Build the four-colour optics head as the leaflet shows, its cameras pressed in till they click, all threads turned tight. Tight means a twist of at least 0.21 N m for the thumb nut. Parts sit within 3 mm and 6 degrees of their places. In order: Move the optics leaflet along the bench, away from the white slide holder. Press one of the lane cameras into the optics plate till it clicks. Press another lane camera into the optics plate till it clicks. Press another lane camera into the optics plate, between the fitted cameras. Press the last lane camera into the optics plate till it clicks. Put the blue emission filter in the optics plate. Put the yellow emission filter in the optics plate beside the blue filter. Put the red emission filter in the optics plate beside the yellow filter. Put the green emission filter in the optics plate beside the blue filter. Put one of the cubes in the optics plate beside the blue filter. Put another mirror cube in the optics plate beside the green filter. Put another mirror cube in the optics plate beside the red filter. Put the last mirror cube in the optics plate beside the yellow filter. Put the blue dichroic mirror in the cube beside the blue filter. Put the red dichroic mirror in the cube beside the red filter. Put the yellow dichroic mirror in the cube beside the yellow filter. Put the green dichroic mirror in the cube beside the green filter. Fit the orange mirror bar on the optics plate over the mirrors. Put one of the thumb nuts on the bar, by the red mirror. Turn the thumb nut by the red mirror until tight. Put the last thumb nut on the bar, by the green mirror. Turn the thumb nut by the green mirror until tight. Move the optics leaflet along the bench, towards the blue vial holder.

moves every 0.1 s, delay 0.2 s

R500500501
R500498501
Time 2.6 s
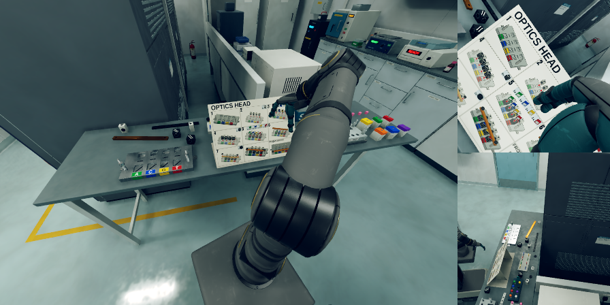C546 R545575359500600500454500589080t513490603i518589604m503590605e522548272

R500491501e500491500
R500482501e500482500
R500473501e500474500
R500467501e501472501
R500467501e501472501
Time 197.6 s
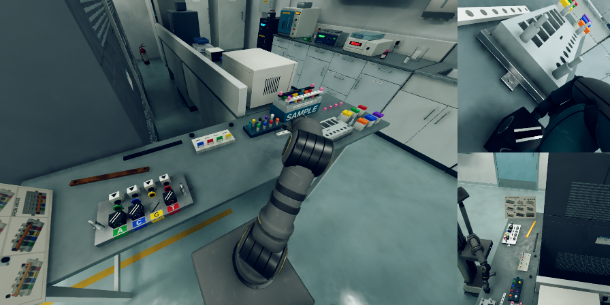C546 R593637391501600500588500547021t513515604i513562605m505537557e544561308

R494457498500493500500
R488446497500489500500m500500498
R476442493500487500500
R463445491500485500500
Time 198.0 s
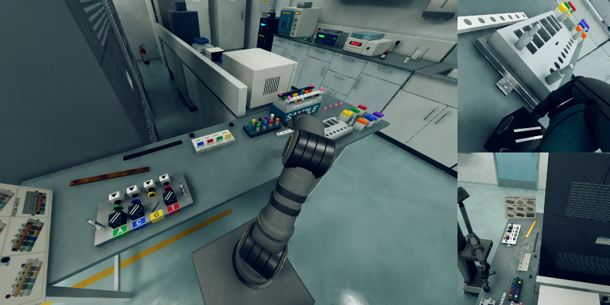C546 R592629390501600500586500551021t513515604i513562605m505537555e542558304

R450456487500485500500m500501499
R442467485500484500500
R436479482499485500500
R433488481499485500500
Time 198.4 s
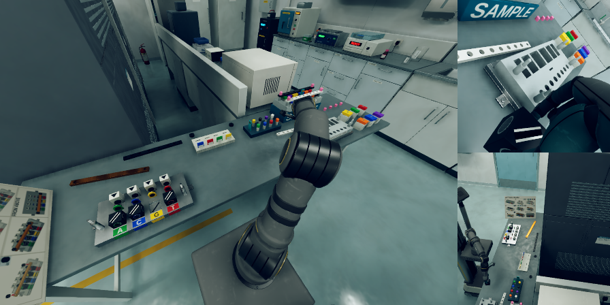C546 R580612387501600500576499565022t512515604i513562605m505537553e535552293

R431495481499485501500
R431498480499485501500
R431499479499485501500t502517496
R431500478499485501500
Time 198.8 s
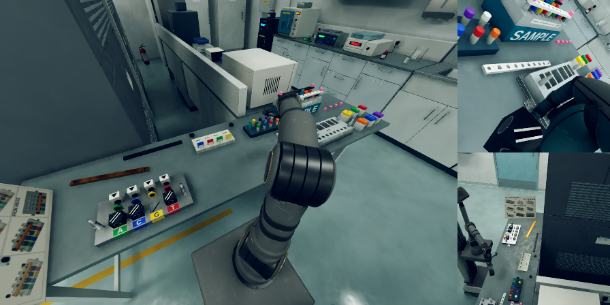C546 R555607380501600500562499579022t512515604i513562605m505538553e525548282

R432500477500484500500e474502466
R432501476500484500500e476504466
R433501475500485500500e479505467
R433501474499485501500e485506468
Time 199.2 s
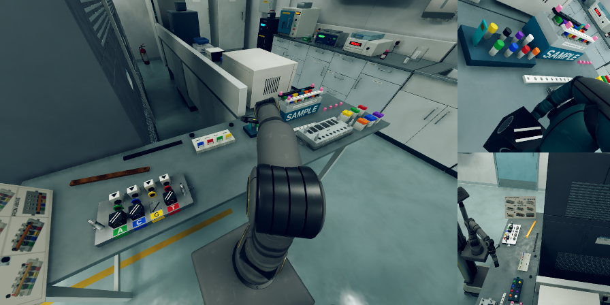C546 R535607373501600500549499587022t513515604i513562605m505538553e516548270

R434500473499485501500
R435500472499484501500
R435500471499484501500
R436500469499485501500
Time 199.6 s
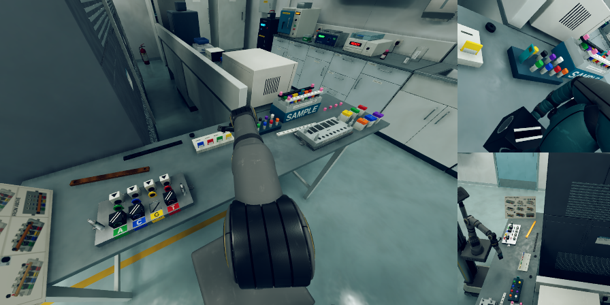C546 R511607363501600501531499595022t513515604i513562605m505538553e512551259

R436500468499485500500
R437500467500485500500e509505481
R437500466500484501500e512504486
R438500466500484501500e514502490
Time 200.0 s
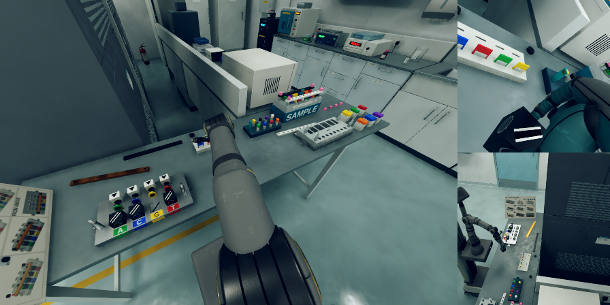C546 R490607352502600500514499599022t513515604i513562605m505538553e512553251

R439500464499485501500
R439499463499485501500
R440500462499485501500
R440500462499484500500
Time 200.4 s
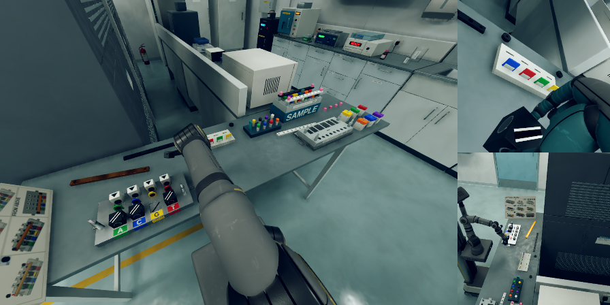C546 R472607341502600501498499600022t513515604i513562605m505538553e516554248

R441503461499484500500
R442506461500484500500
R444514462500485501500
R447523464500485501500
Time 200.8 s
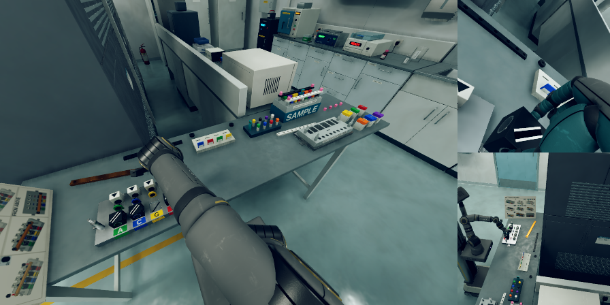C546 R450608326502600501478500598022t513515604i513562605m505538553e516554249

R454535470499485501500e485498511
R464545476499485501500
R477546485499488501500
R489540493499491501500
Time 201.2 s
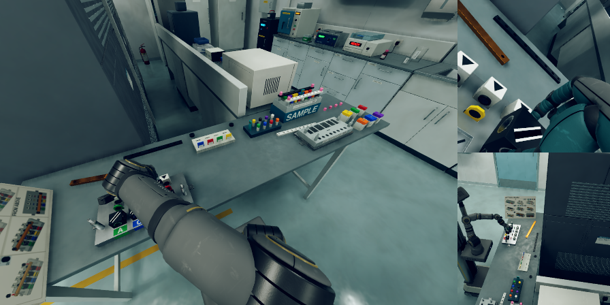C546 R436616316502600501464500593022t513515604i513562605m505538553e512553252

R496526498
hold
hold
hold
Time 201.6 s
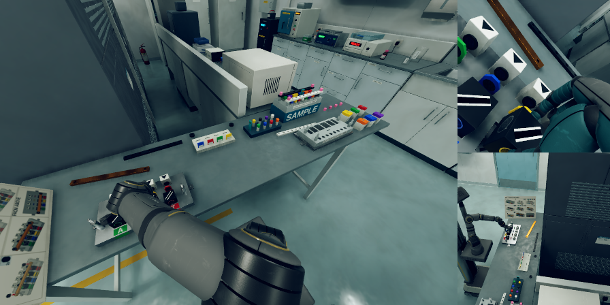C546 R431629313501600501455500589022t513515604i513562605m505538553e508553254

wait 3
R501500502
hold
R501499502
R501499502
hold
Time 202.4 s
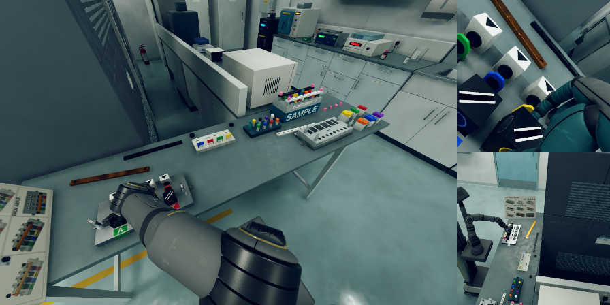C546 R431629313501600500455500589022t513515604i513562605m505538553e508553254

hold
R501500501501499500500
R501502501501499499500
R501503501501499499500
R501503501t502517497
R501503501
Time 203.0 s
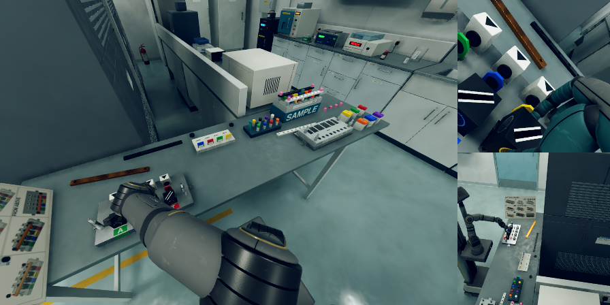C546 R431630313502600501454500589022t513515604i513562605m505538553e508553254

R501503501
R501503502
R500504502
R500504501
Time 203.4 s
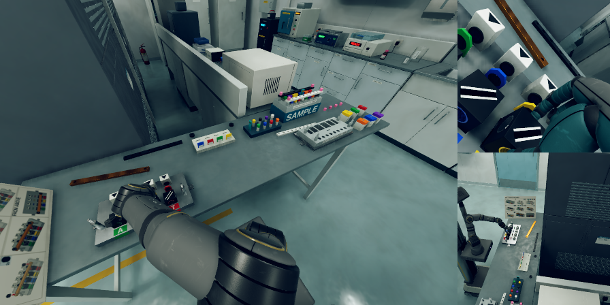C546 R432631313502600502454499589022t514515604i513562605m505538553e507554253

R500505501
R501505501
R501506501
R501504501
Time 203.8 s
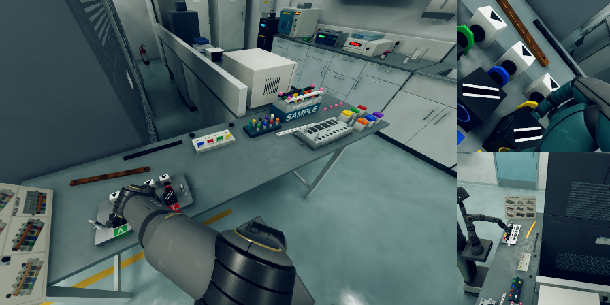C546 R431632313502600502454499589022t514515605i513562605m505538553e506554253

hold
hold
hold
Rt501509499i501492499
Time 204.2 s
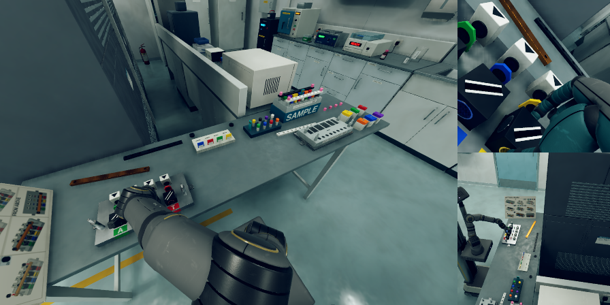C546 R431633313502600502454500589025t514513605i513564605m505538553e506554253

R500500501t501500500i500499500
Rt500499500i500501500
Rt500498500i500502500
Rt500498500i500502500
Rt500498500i500502500
Rt500496500i500505500m500499503
Rt499497500m500500505
Rm500500505
Rm500500505
R501494501m500500504
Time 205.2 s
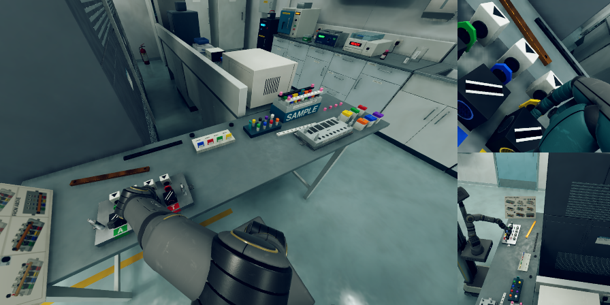C546 R431633313502600502454499589031t513510605i513569605m505537557e506554253

R501485501m500499504
R503477506
R507474516
R512476530501500501500
